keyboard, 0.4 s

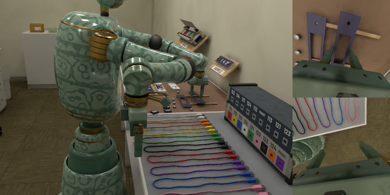R -20 399 701, 0 100 0, 15 0 -99, 110. L 313 525 1487, 0 100 1, 99 0 13, 47. Base. Camera 557, 1 34 94, 100 -3 0

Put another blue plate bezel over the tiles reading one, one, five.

L> a50 r27 w46 x9
